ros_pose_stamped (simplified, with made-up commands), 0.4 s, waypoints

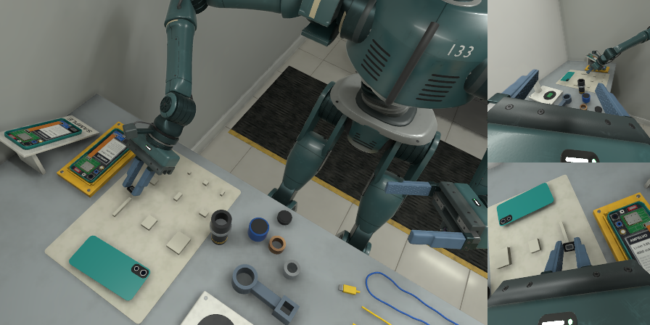R 523 -398 36, 68 -12 -72, -17 -99 0, 22. L 403 103 277, 49 -87 -7, -83 -44 -36, 110. Base. Camera 808 -13 773, -54 -24 -81, -53 84 11
right_pose: {position: {x: 0.5233, y: -0.3980, z: 0.0360}, orientation: {x: 0.925, y: -0.077, z: 0.372, w: 0.033}}
right_gripper: {position: 0.0220}
left_pose: {position: {x: 0.4026, y: 0.1026, z: 0.2766}, orientation: {x: 0.554, y: -0.478, z: 0.642, w: 0.231}}
left_gripper: {position: 0.1100}
base: {forward: 0.0000, left: 0.0000, turn_left: 0.000}

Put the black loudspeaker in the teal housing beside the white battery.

right_pose: {position: {x: 0.4560, y: -0.4738, z: 0.0552}, orientation: {x: 0.977, y: -0.026, z: 0.213, w: 0.008}}
right_gripper: {position: 0.0190}
left_pose: {position: {x: 0.4024, y: 0.1025, z: 0.2767}, orientation: {x: 0.554, y: -0.478, z: 0.642, w: 0.231}}
base: {forward: -0.0001, left: -0.0002, turn_left: 0.000}
